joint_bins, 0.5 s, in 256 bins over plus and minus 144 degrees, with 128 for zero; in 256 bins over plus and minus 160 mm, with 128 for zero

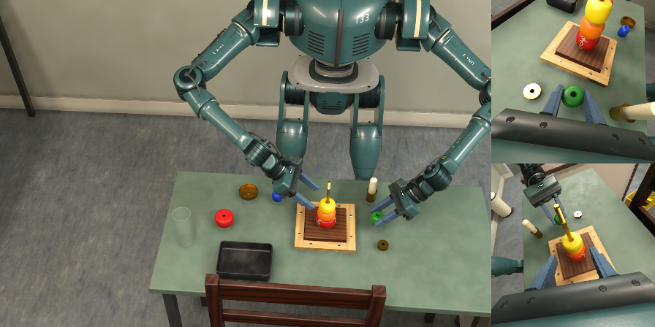R joints 70 41 -89 91 -70 42 -50, 500 -52 130, 9 73 -68, 99 -13 -1, 62. L joints 57 50 -87 87 -64 35 -68, 485 142 41, 17 -71 -68, -97 -23 -1, 37. Torso joints 389. Base. Camera 1668 -62 1464, -69 -10 -72, -11 99 -3

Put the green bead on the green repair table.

128 125 127 126 127 127 129 143 126 127 129 126 129 128 126 67 128 128 128 128
